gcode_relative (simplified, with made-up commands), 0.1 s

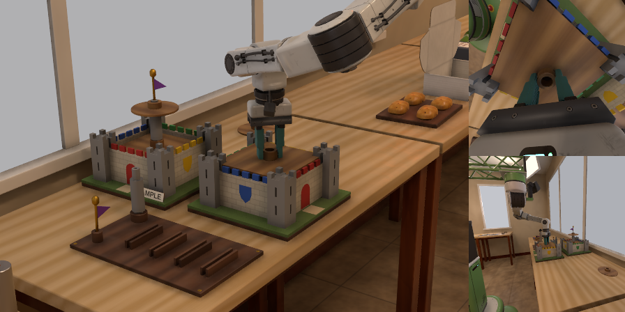R 575 195 134, 0 0 -100, 71 70 0, 34. Base. Camera -371 1609 771, 56 -75 -35, -81 -59 -2

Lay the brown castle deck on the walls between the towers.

G91 G1 X0.2 Y0.0 Z-2.6 A0.0 B0.0 C0.0 S24.4
